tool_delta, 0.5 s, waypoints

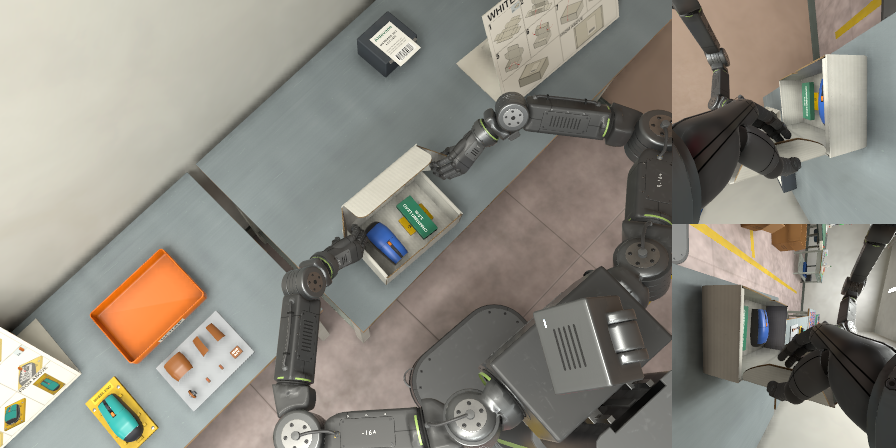R 156 1374 532, -66 72 21, -31 -1 -95, 29, tips 13 20 104, 18 62 105, 3 61 105, -11 60 103, -23 63 92. L -66 1378 352, -10 72 69, -99 0 -14, 26, tips 12 -20 105, 18 -58 105, 4 -59 105, -10 -59 103, -23 -61 92. Base. Camera 1540, -6 96 27, 100 7 0

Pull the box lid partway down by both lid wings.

R497501508501500500491t501508499i500494500m500497500r500500500l500499500 L500500500500500500501t500500499i500500500m500500500r500500500l500500500 B500500500
